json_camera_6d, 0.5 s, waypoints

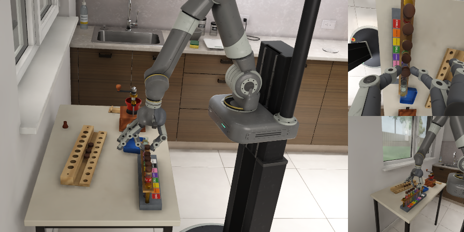R -105 116 1701, -15 90 42, -98 -8 -16, 19, tips 0 -22 176, 30 109 169, 0 20 178, -30 109 169. Base. Camera 1059, 9 -89 -45
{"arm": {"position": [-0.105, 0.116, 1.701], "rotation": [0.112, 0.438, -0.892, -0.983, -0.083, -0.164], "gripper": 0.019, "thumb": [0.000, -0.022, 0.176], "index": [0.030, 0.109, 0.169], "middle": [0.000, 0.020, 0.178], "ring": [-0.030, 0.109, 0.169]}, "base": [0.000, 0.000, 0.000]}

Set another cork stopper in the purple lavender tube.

{"arm": {"position": [-0.106, 0.127, 1.707], "rotation": [0.111, 0.440, -0.891, -0.983, -0.083, -0.164], "gripper": 0.003, "thumb": [0.000, -0.019, 0.175], "index": [0.030, 0.109, 0.169], "middle": [0.000, 0.015, 0.176], "ring": [-0.030, 0.109, 0.168]}, "base": [0.000, 0.000, 0.000]}
